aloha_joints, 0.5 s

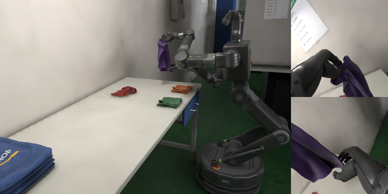R joints 31 12 -42 117 -39 -79 134, 565 -88 951, 89 40 -21, 41 -91 0, 45, tips 15 17 124, 21 78 125, 4 77 125, -13 77 122, -27 78 109. L joints 89 -1 -60 94 -5 -98 60, 595 -62 1172, 74 6 -67, -67 -6 -74, 0, tips 15 -41 124, 22 -55 127, 4 -57 125, -12 -49 121, -28 -50 109. Torso joints 228. Base. Camera -92 1843 1405, 39 -86 -33, -91 -41 -3
[1.552, -0.024, -1.045, 1.634, -0.086, -1.712, 1.046, 0.00, 0.015, -0.041, 0.124, 0.022, -0.055, 0.127, 0.004, -0.057, 0.125, -0.012, -0.049, 0.121, -0.028, -0.050, 0.109, 0.542, 0.204, -0.730, 2.043, -0.682, -1.378, 2.332, 0.47, 0.015, 0.017, 0.124, 0.021, 0.078, 0.125, 0.004, 0.077, 0.125, -0.013, 0.077, 0.122, -0.027, 0.078, 0.109, 0.228, 0.000, 0.000, 0.000]

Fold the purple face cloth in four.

[1.553, -0.024, -1.045, 1.634, -0.086, -1.712, 1.046, 0.00, 0.021, -0.079, 0.100, 0.019, -0.028, 0.114, 0.004, -0.047, 0.120, -0.012, -0.049, 0.121, -0.028, -0.050, 0.109, 0.544, 0.202, -0.730, 2.049, -0.682, -1.384, 2.325, 0.31, 0.015, 0.023, 0.124, 0.021, 0.068, 0.125, 0.004, 0.067, 0.125, -0.013, 0.068, 0.122, -0.027, 0.068, 0.109, 0.228, 0.000, 0.000, 0.000]
